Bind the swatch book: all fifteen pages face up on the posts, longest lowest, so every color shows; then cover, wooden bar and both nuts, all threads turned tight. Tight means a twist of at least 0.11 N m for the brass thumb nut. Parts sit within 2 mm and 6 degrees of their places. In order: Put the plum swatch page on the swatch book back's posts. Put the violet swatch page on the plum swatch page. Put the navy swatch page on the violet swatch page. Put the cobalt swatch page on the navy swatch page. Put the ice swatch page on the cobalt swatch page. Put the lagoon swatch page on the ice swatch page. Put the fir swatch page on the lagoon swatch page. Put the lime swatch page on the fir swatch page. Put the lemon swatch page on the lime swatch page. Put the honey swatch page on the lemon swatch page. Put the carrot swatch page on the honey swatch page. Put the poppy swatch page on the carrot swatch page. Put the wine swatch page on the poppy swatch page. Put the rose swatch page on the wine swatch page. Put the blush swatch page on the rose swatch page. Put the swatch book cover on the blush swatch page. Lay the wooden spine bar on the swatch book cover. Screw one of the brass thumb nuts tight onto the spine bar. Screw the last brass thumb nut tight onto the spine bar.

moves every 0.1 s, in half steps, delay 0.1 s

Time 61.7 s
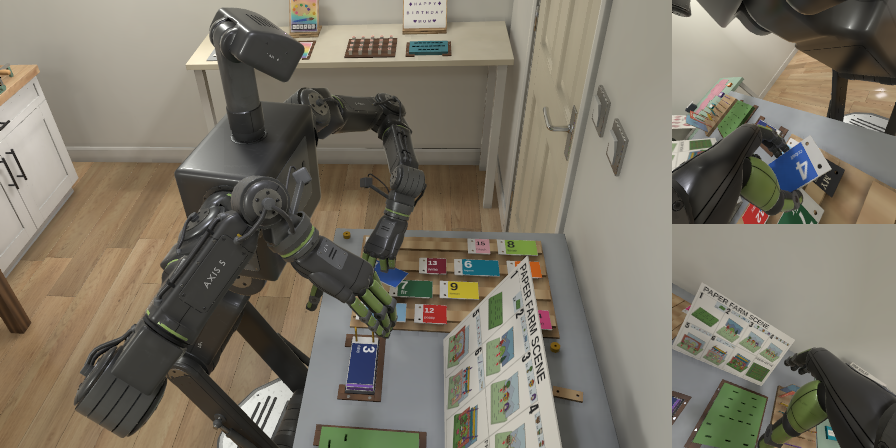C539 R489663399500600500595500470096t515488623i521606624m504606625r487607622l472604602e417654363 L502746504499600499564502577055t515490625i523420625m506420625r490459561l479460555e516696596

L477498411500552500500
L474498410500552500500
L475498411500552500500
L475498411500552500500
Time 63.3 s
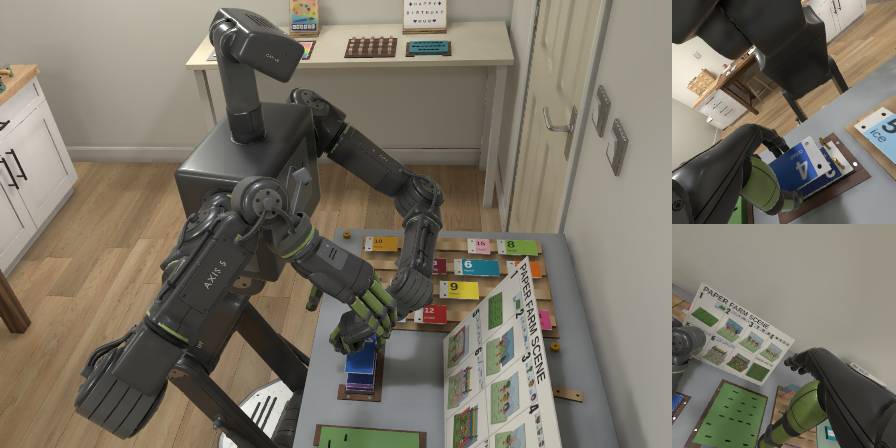C539 R489663399500600500595500470096t515488623i521606624m504606625r487607622l472604602e417654363 L490750454498600500599502487055t515490625i523420625m506420625r490459561l479460555e528704519

hold
hold
L499498504
L500498506
hold
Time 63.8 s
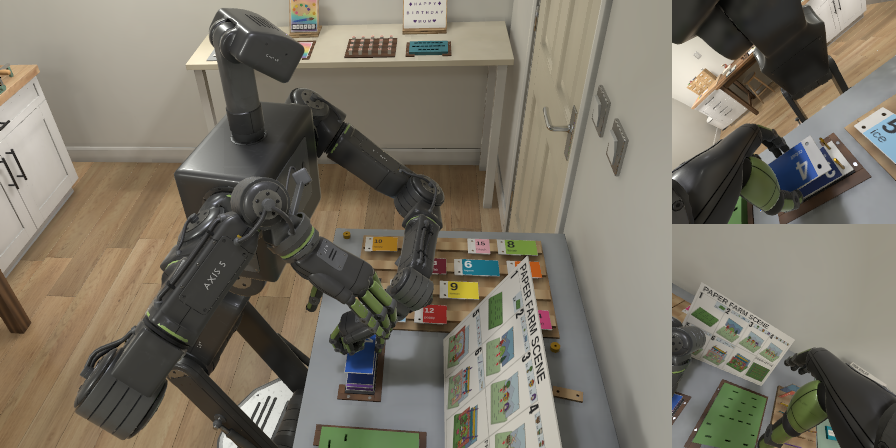C539 R489663399500600500595500470096t515488623i521606624m504606625r487607622l472604602e417654363 L490750454498600500599502487055t515490625i523420625m506420625r490459561l479460555e528704520

Lt501494500m500502500r499500499
hold
hold
hold
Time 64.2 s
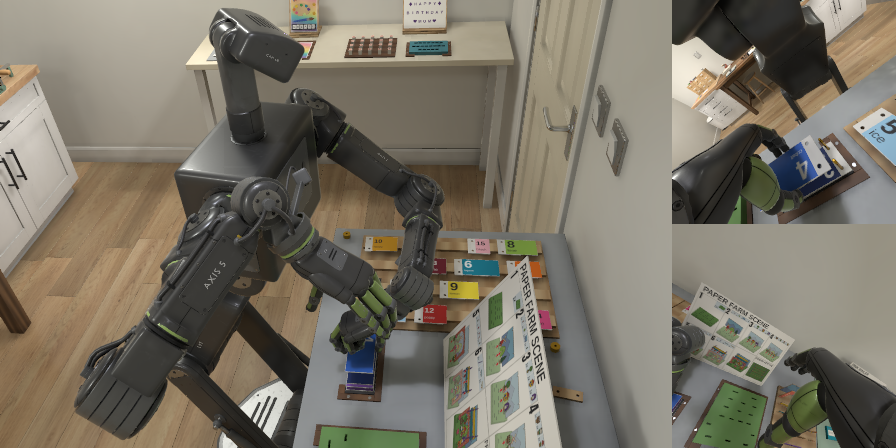C539 R489663399500600500595500470096t515488623i521606624m504606625r487607622l472604602e417654363 L490750454498600500599502487055t516489625i523420626m506419625r490459560l479460555e528704520

hold
hold
L498502515498500501500
L500504527496500501500
L502504529
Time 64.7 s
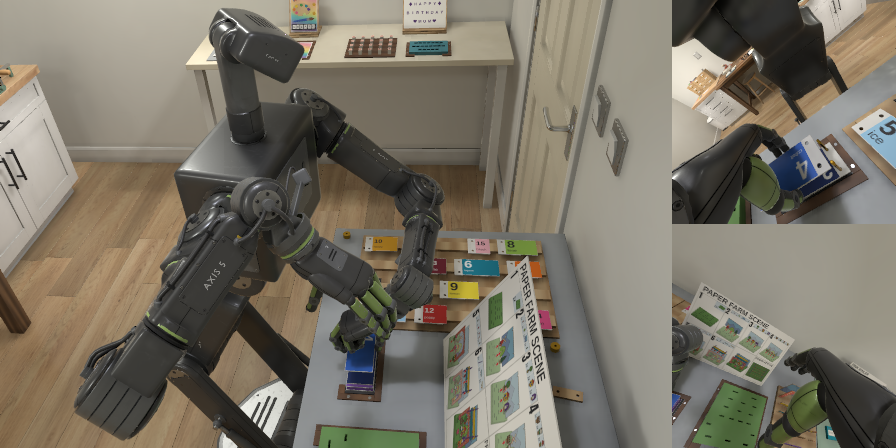C539 R489663399500600500595500470096t515488623i521606624m504606625r487607622l472604602e417654363 L490751456498600500599502487055t516489625i523420626m506419625r490459560l479460555e528704521

L502504520498502499500
L501504510
L499504504
L499504502
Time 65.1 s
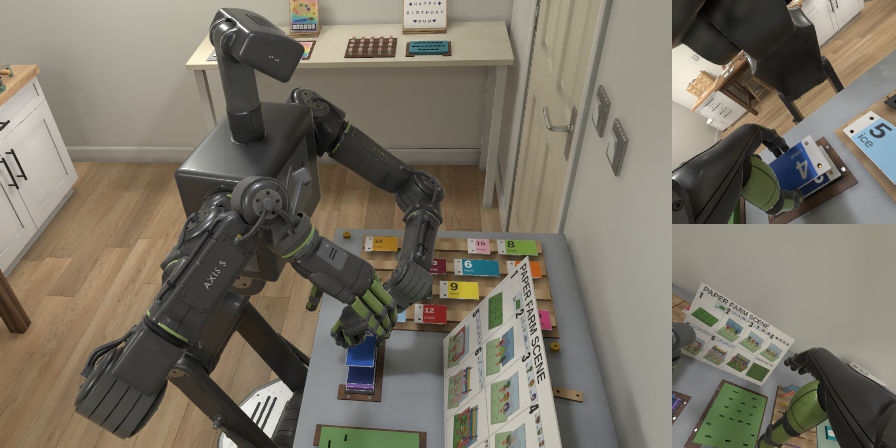C539 R489663399500600500595500470096t515488623i521606624m504606625r487607622l472604602e417654363 L490752459498600498599501486055t516489625i523420626m506419625r490459560l479460555e529706526

L499502502
L499500502
L501500502
L498500501
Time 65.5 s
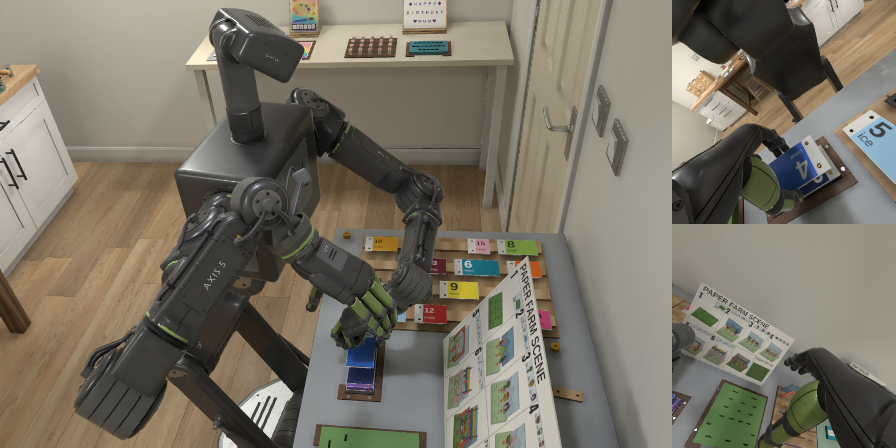C539 R489663399500600500595500470096t515488623i521606624m504606625r487607622l472604602e417654363 L490753459498600498599501486055t516489625i523420626m506419625r490459560l479460555e529706526

L496500501
L497500503
L499500504
L501502504
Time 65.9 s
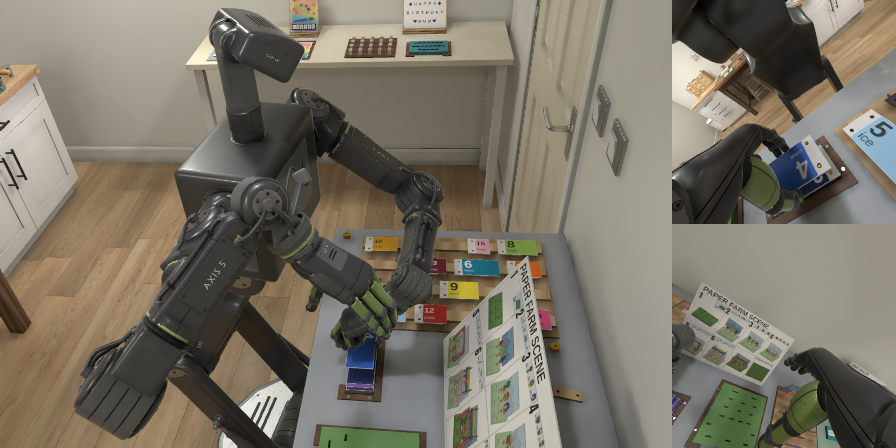C539 R489663399500600500595500470096t515488623i521606624m504606625r487607622l472604602e417654363 L490753459498600498599501486055t516489625i523420626m506419625r490459560l479460555e529706526

L501502502
hold
hold
L499504502
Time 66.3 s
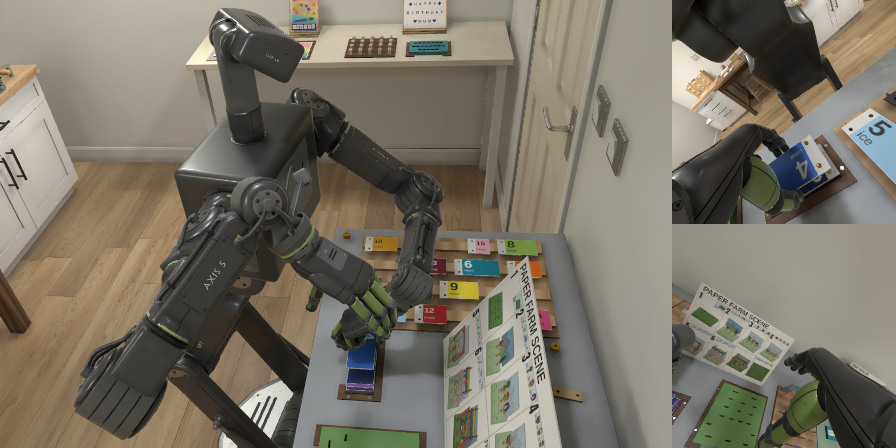C539 R489663399500600500595500470096t515488623i521606624m504606625r487607622l472604602e417654363 L490754459498600498599501486055t516489625i523420626m506419626r490459560l479460555e528706526

L499512502
L499520502
L499526502
L499530502
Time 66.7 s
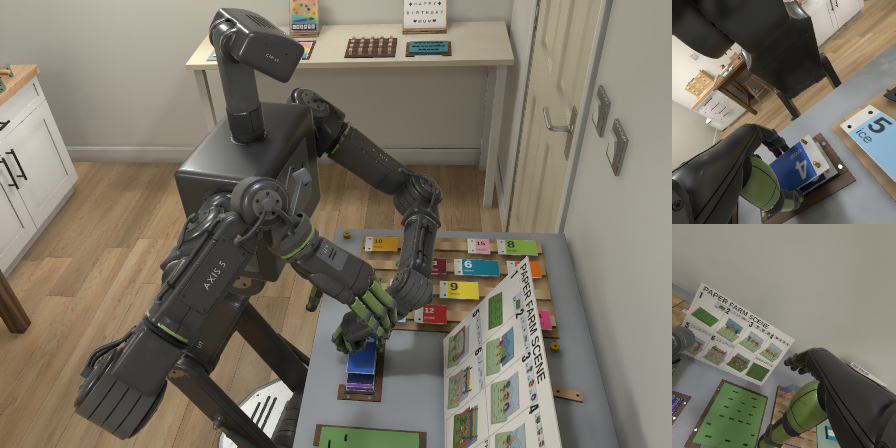C539 R489663399500600500595500470096t515488623i521606624m504606625r487607622l472604602e417654363 L490757459498600498599501486055t516489625i523420626m506419626r490459560l479460555e528707526

L499530502
L499522502
L499514502
L499506502t499495499
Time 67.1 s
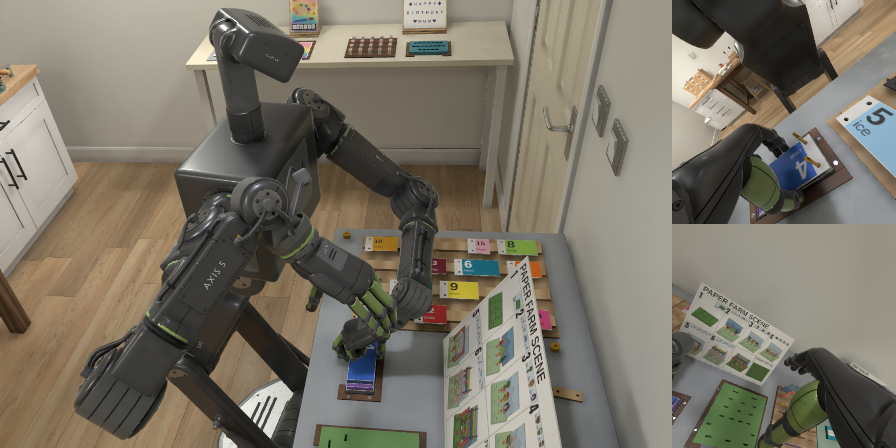C539 R489663399500600500595500470096t515488623i521606624m504606625r487607622l472604602e417654363 L490763459498600498599501486055t516489625i523420626m506419626r490459560l479460555e526710526

hold
hold
hold
L501500502t500498500i500501500m500501500
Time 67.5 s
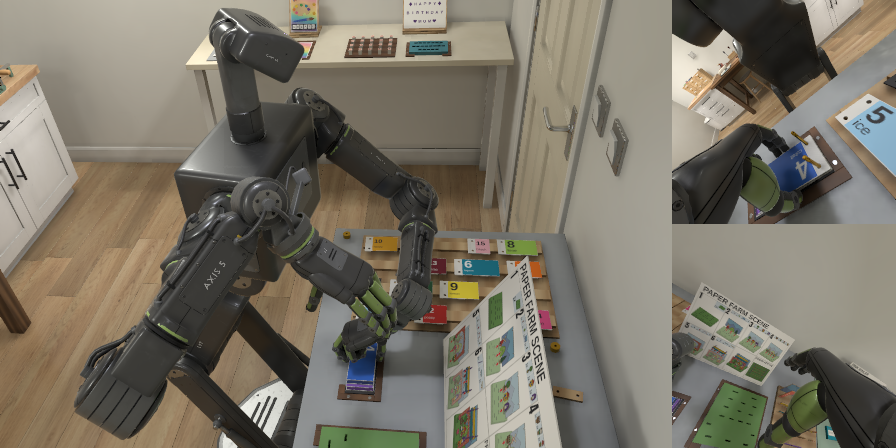C539 R489663399500600500595500470096t515488623i521606624m504606625r487607622l472604602e417654363 L490764459498600498599501486055t515489624i523420626m506419626r490459560l479460555e526710526

Lt501500500i500500501m500501500
Lt500502500i500498500m500498500
L498496501t500504500i500496500m500496500
Lt500505500i500496499m500495500
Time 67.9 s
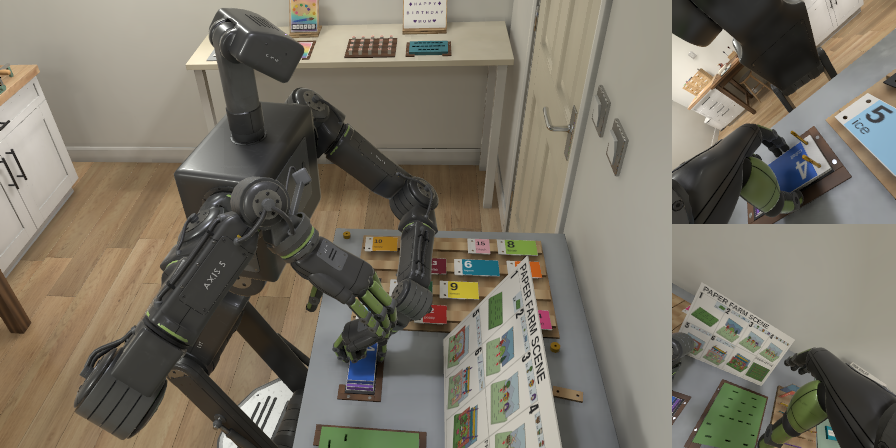C539 R489663399500600500595500470096t515488623i521606624m504606625r487607622l472604602e417654363 L490764459498600498599501486058t515491624i524418626m506418626r490459560l479460555e526710526

L499492502t500503500i500496500m500495500r500500501l500500501
L499486502t500501500m500497500r500500502l500501502
L499478502m500499500l501501503
L499462502t500499500r500500502l501501503e512482498
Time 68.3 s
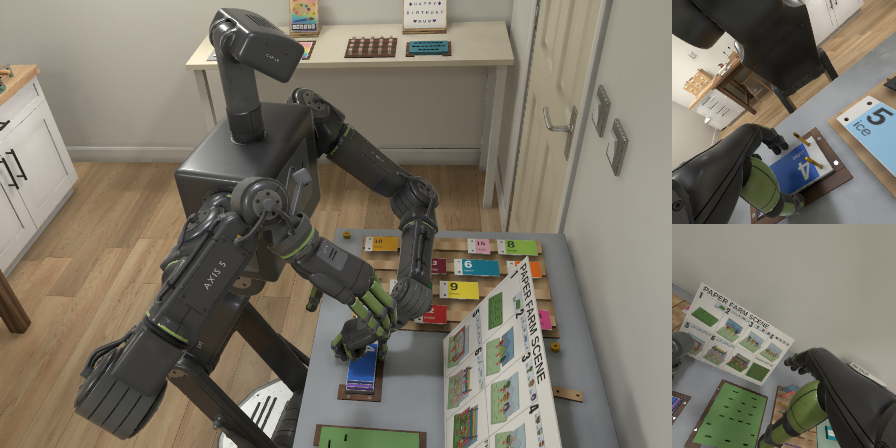C539 R489663399500600500595500470096t515488623i521606624m504606625r487607622l472604602e417654363 L490762459498600498599501486066t515494624i524413626m506413626r490459562l478461556e526710526

L499448504500498500500r500500502l500500502e516478499
L500440506500494500500r500500502l500500502e518478505
L501442510500488500500r500500502
L505454517500478500500
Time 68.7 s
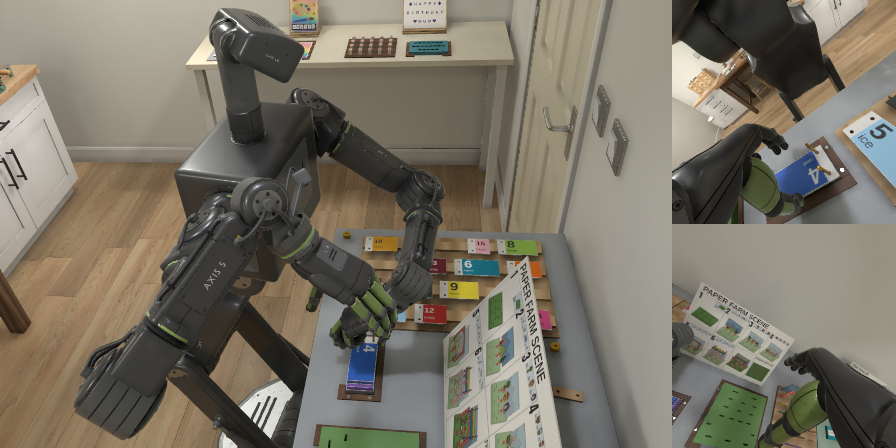C539 R489663399500600500595500470096t515488623i521606624m504606625r487607622l472604602e417654363 L490751460499600498599501489065t515493624i524413626m506413626r490459564l478461559e529706527

L508470527501466502500r500501501
L511486534501456502500
L512496540500448500500
L513498542500446500500
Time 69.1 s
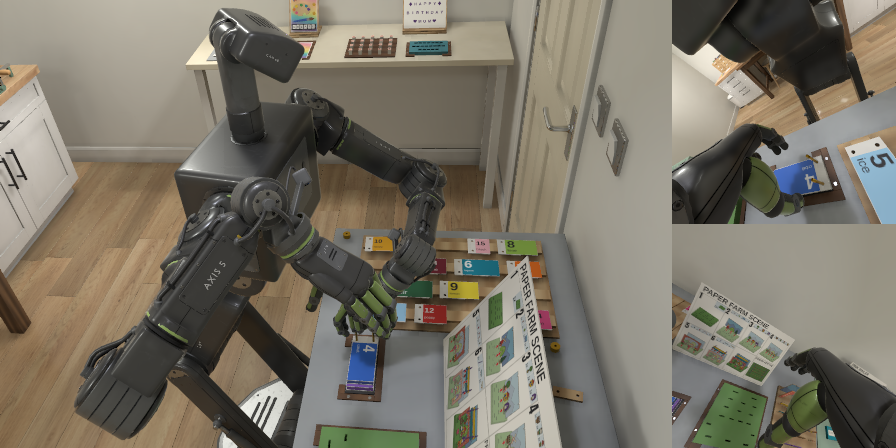C539 R489663399500600500595500470096t515488623i521606624m504606625r487607622l472604602e417654363 L493746465499600498599502517065t515493624i524413626m506413626r490460566l479461559e532705537

L513498542500446500500
L514498540498446501500
L512500540498446501500
L512500540501446502500
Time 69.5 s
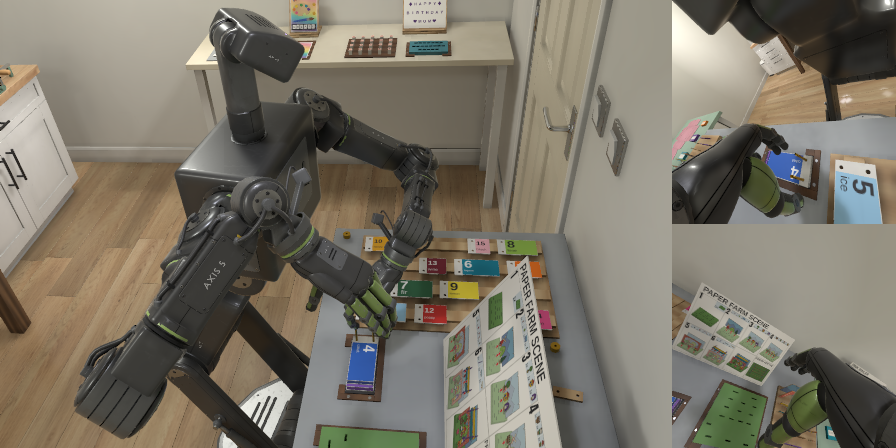C539 R489663399500600500595500470096t515488623i521606624m504606625r487607622l472604602e417654363 L496745474499600497583502555065t515493624i524413626m506413626r490460566l479461559e530707557

L512500540501448502500
L514498540500448500500
L512502540500446500500
L512514540500446500500
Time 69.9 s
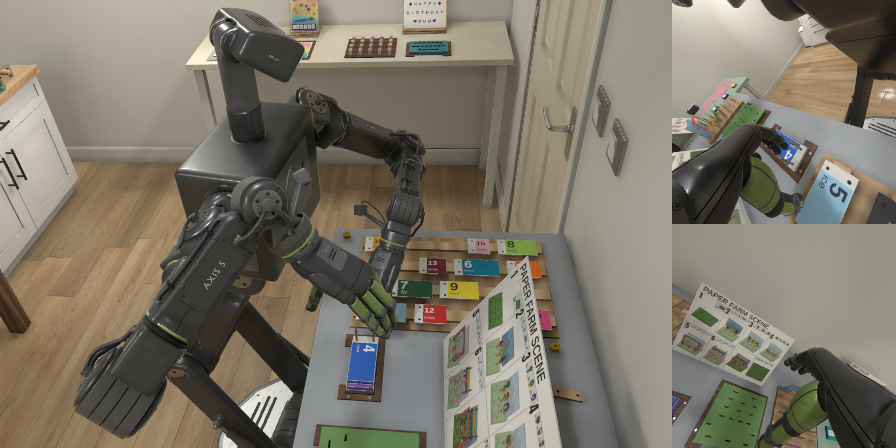C539 R489663399500600500595500470096t515488623i521606624m504606625r487607622l472604602e417655363 L499746482499600498555502584065t515493624i524413626m506413626r490460566l479461559e524707574

L512528540500448500500
L511542534500456500500
L508548527500466500500
L505540517500478500500
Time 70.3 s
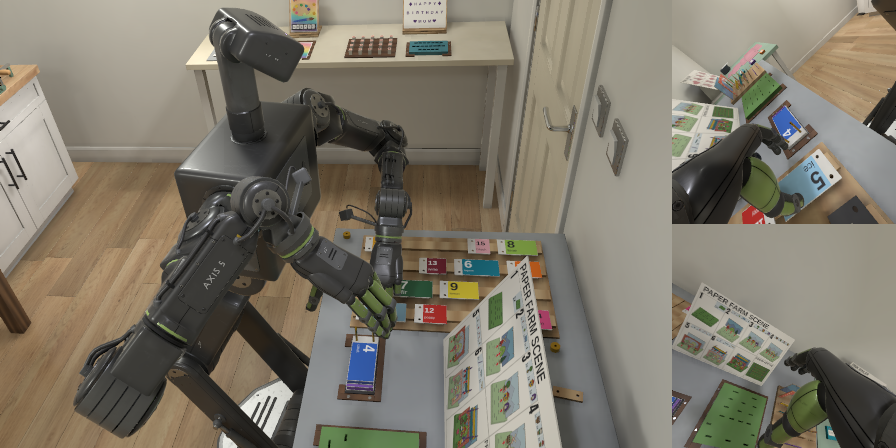C539 R489663399500600500595500470096t515488623i521606624m504606625r487607622l472604602e417655363 L502753490499600498522502598065t515493624i524413626m506413626r490460566l479461559e514707588

L503526510502490499500
L501512504502496499500
hold
hold
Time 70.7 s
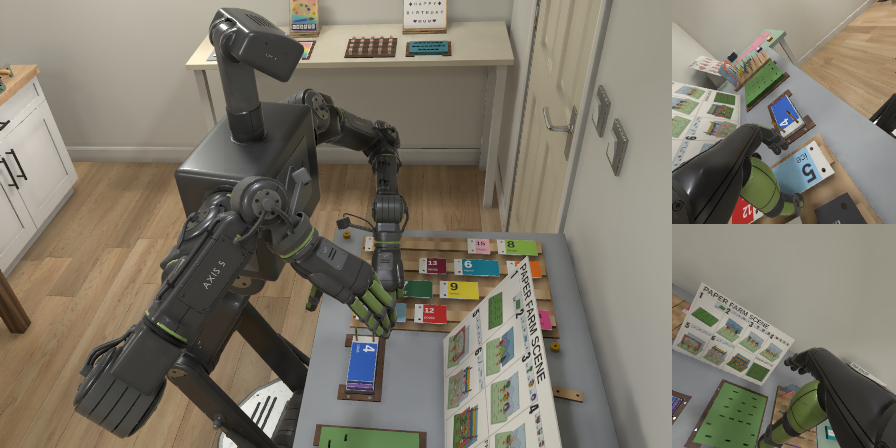C539 R489663399500600500595500470096t515488623i521606624m504606625r487607622l472604602e417655363 L502758491499600499514501599065t515493624i524413626m506413626r490460566l479461559e510709591

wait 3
L500498500
hold
hold
L498500501
hold
hold
L499508504
L498518507498500499500
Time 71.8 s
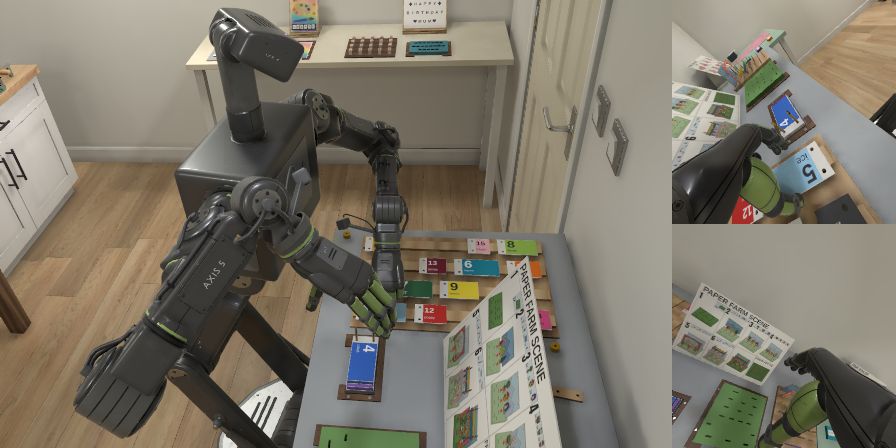C539 R489663399500600500595500470096t515488623i521606624m504606625r487607622l472604602e417655363 L502758491500600499514501599065t515493624i524413626m506413626r490460566l479461559e510709591

L497522505
L499520502
L501514502
L501506502
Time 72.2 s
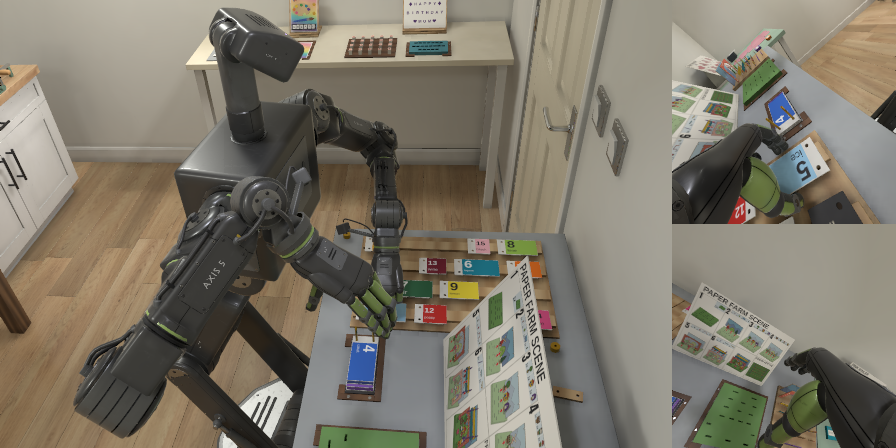C539 R489663399500600500595500470096t515488623i521606624m504606625r487607622l472604602e417655363 L502762492500600498514502599065t515493624i524413626m506413626r490460566l479461559e508710592

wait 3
L498500501
hold
L499502502
L501502502
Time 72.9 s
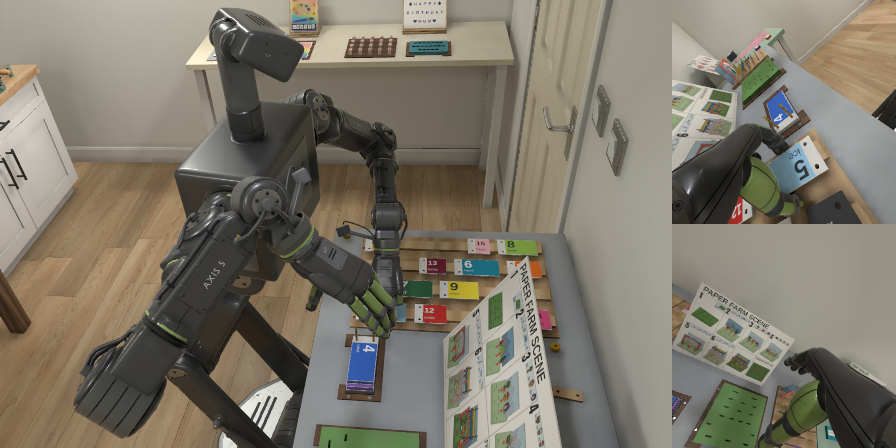C539 R489663399500600500595500470096t515488623i521606624m504606625r487607622l472604602e417655363 L502764492500600498514502599065t515493624i524413626m506413626r490460566l479461559e508710591

L499498502
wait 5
Lt500497501m500502500
Lt500494501i500503500m500505500
Lt500495500
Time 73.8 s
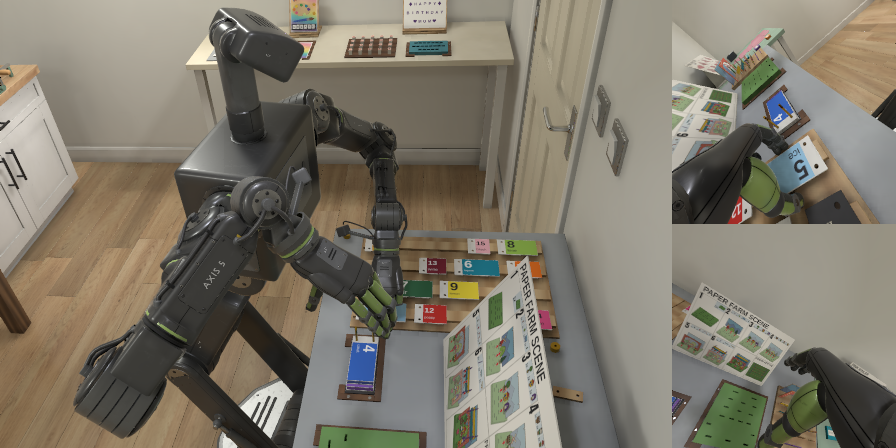C539 R489663399500600500595500470096t515488623i521606624m504606625r487607622l472604602e417655363 L502764492500600498514502599064t515493624i524413626m506413626r490460566l479461559e508710592

L500500500t500497500i500503500m500505500
Lt500497500i500504500m500504500
Lt500496500
Lt500501500i500499500m500501500
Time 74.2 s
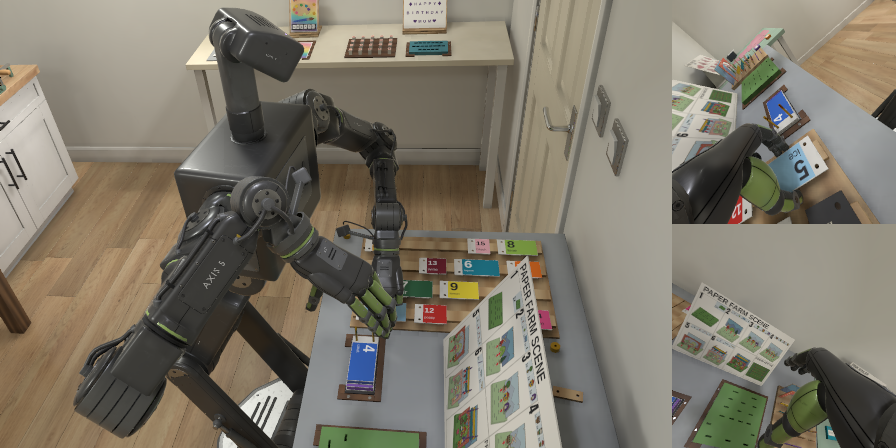C539 R489663399500600500595500470096t515488623i521606624m504606625r487607622l472604602e417655363 L502764492500600498514502599057t515490625i524417626m506419626r490460566l479461559e508710591

Lt500496499i500500499m500502499r500500499l500500499
Lm500503499r500500497l501499498
L501494502t500494500i500502500l501500497
L501486502i500503500m500504499r500500497l501500497
L498466499500504500500r500499498l500500498
